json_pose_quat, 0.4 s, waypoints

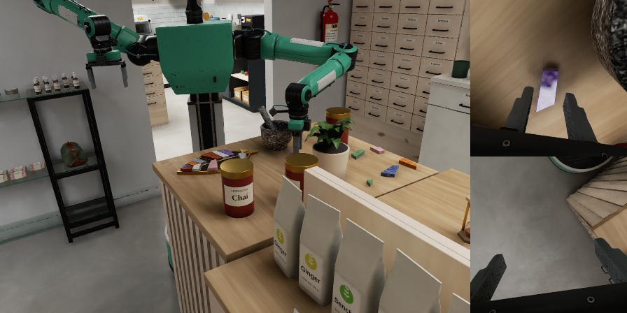R 392 -310 289, 0 0 -100, 0 100 0, 110. L 514 380 37, 0 1 -100, -93 37 1, 38. Base. Camera 1763 156 581, -91 -1 -41, 2 100 -5
{"right": {"position": [0.392, -0.310, 0.289], "rotation": [0.001, 0.000, -1.000, 0.000], "gripper": 0.110}, "left": {"position": [0.514, 0.380, 0.037], "rotation": [0.001, -0.559, 0.829, 0.004], "gripper": 0.038}, "base": [0.000, 0.000, 0.000]}

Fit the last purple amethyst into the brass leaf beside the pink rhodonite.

{"left": {"position": [0.515, 0.380, 0.023], "rotation": [0.002, -0.558, 0.830, 0.003]}, "base": [0.000, 0.000, -0.001]}
